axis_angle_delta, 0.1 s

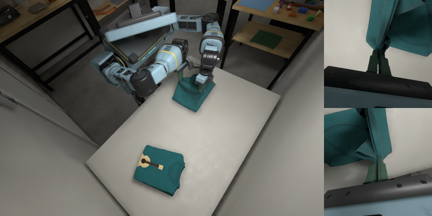R 394 -5 978, 13 -20 -97, -1 -98 20, 3. L 542 -10 977, 1 -20 -98, -1 98 -20, 5. Base. Camera 775 -519 1726, -40 32 -86, 78 61 -13

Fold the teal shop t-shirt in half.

right position: 0.0 0.0 0.0; rotation: -0.99 0.07 -0.16 0.1; gripper: 0.0
left position: 0.0 0.0 0.0; gripper: 0.7
base: 0.0 3.1 0.0
